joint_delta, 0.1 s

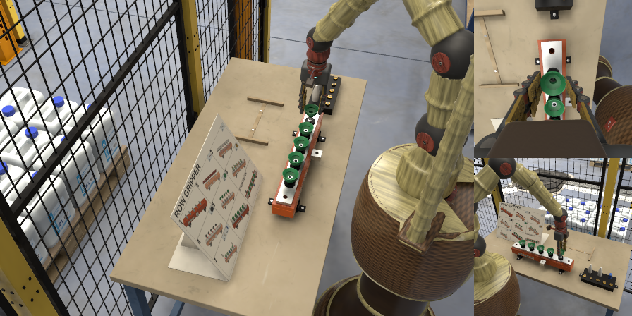R joints 19 7 39 100 0 33 51, 495 -156 982, 1 0 -100, -94 -34 -1, 47. Torso joints 303. Base. Camera -142 1054 2136, 44 -54 -72, -79 -61 -2

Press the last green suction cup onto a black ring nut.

R500508505496500491500491
